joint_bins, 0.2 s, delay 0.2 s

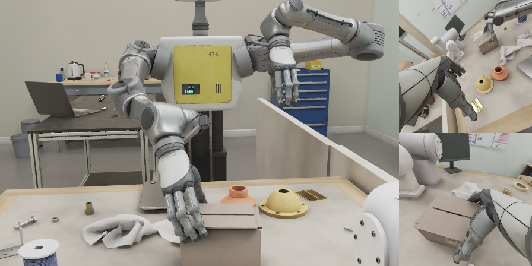R joints 73 18 -55 41 54 -47 58, 919 -62 105, 7 43 -90, 98 -19 -2, 104, tips 7 -24 126, 25 127 126, 7 128 126, -11 128 122. L joints 76 69 -47 124 -109 93 -111, 526 185 287, 0 0 -100, -100 0 0, 104, tips 9 10 133, 25 -112 135, 6 -113 135, -11 -113 131. Torso joints 823. Camera 1698 -123 455, -97 7 -22, 7 100 -2

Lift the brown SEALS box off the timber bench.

128 128 128 127 128 128 128 255 127 131 129 128 125 129 128 128 127 128 126 129 128 128 128 128 128 128 128 255 128 128 128 128 128 128 128 128 128 128 128 128 128
